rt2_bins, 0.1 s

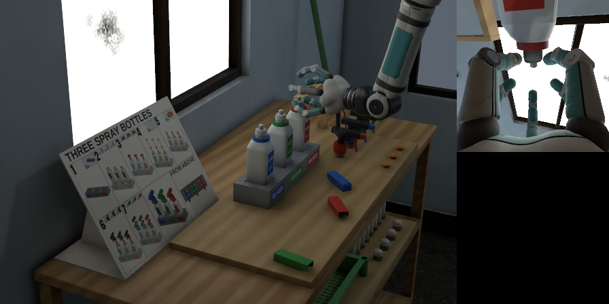R 671 -138 240, 97 -22 -8, 19 53 83, 64, tips 0 -40 147, 38 -13 147, 24 32 146, -24 32 147, -37 -12 146. Base. Camera -51 1645 882, 43 -81 -40, -88 -47 1

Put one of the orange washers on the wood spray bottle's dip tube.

0 118 130 131 128 128 128 151 128 128 128 128 128 128 128 128 128 128 128 128 128 128 128 128 128 128
